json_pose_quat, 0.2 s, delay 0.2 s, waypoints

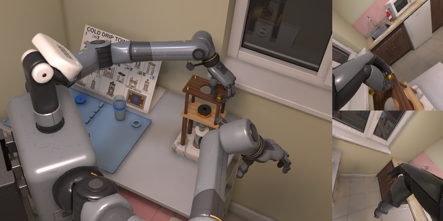R 542 -224 1338, 0 0 -100, 100 0 0, 96, tips 17 -13 122, 29 106 123, 6 107 125, -18 107 121. L 679 209 1161, 0 1 -100, -61 80 1, 16, tips 17 -30 123, 25 -64 124, 6 -61 124, -13 -42 57. Base. Camera -13 -780 2315, 30 62 -72, 91 -40 3
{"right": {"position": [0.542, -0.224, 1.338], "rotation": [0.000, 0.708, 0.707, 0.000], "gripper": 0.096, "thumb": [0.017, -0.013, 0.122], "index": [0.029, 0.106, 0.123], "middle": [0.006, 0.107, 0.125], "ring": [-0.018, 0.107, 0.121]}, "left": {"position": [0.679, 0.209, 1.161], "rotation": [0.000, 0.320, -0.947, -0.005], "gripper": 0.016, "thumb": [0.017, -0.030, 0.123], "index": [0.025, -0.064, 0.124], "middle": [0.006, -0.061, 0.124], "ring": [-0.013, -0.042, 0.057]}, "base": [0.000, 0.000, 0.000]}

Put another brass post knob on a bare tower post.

{"right": {"position": [0.542, -0.224, 1.337]}, "left": {"position": [0.679, 0.208, 1.161], "rotation": [0.002, -0.064, -0.998, -0.003], "gripper": 0.001, "thumb": [0.018, -0.042, 0.120], "index": [0.024, -0.058, 0.123], "middle": [0.006, -0.056, 0.122], "ring": [-0.013, -0.042, 0.058]}}
